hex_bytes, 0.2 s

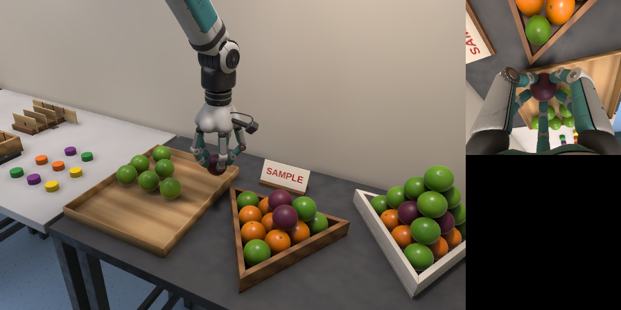R -23 428 734, 0 100 1, -100 0 6, 44, tips 0 -29 146, 29 -9 146, 17 24 146, -18 25 146, -28 -9 146. Base. Camera 1404, 2 49 87, 100 -4 0

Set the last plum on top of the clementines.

9DF6817A27FB7FA785D0F800800800800800800800800800800800800800800800800800800
